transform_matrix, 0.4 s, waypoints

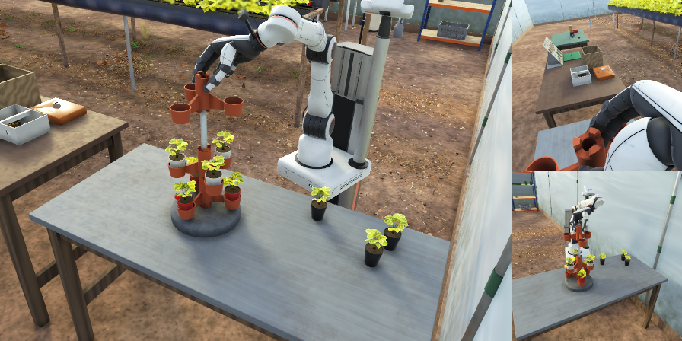R 662 -9 501, 63 -13 -76, -19 -98 1, 35, tips 21 33 177, 34 90 178, 9 90 178, -14 61 79, -31 59 72. Base. Camera 1424 971 967, -61 -59 -53, -72 70 4
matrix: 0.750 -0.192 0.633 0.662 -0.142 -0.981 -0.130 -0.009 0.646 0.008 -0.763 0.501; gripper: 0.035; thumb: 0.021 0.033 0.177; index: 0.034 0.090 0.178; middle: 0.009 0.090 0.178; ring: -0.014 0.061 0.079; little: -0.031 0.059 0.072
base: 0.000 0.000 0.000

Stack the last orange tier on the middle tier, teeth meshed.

matrix: 0.750 -0.193 0.633 0.662 -0.142 -0.981 -0.131 -0.009 0.646 0.008 -0.763 0.416; gripper: 0.021; thumb: 0.023 0.052 0.173; index: 0.033 0.082 0.175; middle: 0.009 0.082 0.175; ring: -0.015 0.061 0.079; little: -0.030 0.059 0.073
